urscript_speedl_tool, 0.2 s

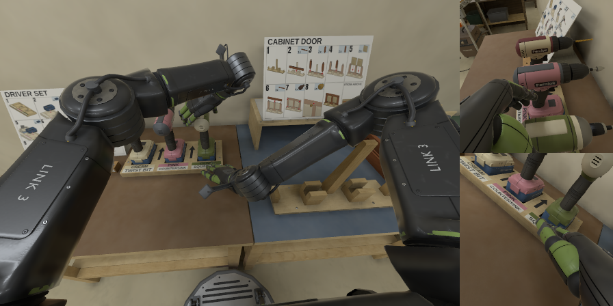R -43 480 287, -22 98 -2, -36 -6 93, 29, tips 55 104 75, 26 140 101, 4 154 102, -17 142 102, -40 123 85. L -106 301 495, -13 87 47, 96 -2 29, 94, tips 15 7 124, 22 -101 126, 4 -101 125, -12 -102 122, -28 -100 105. Base. Camera 539, 0 71 70, 100 0 0

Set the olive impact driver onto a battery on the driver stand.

speedl(in_tool([0.000, 0.000, 0.000, 0.00, 0.00, 0.00]), a=5) # right
rq_move(179) # right
set_thumb([0.000, 0.000, 0.000]) # right
set_index([0.000, 0.000, 0.000]) # right
set_middle([0.000, 0.000, 0.000]) # right
set_ring([0.000, 0.000, 0.000]) # right
set_little([0.000, 0.000, 0.000]) # right
speedl(in_tool([-0.022, -0.067, -0.150, -0.13, 0.01, 0.24]), a=5) # left
rq_move(5) # left
set_thumb([0.000, 0.000, 0.000]) # left
set_index([0.000, 0.000, 0.000]) # left
set_middle([0.000, 0.000, 0.000]) # left
set_ring([0.000, 0.000, 0.000]) # left
set_little([0.000, 0.000, 0.000]) # left
set_base([0.000, 0.000, 0.00])
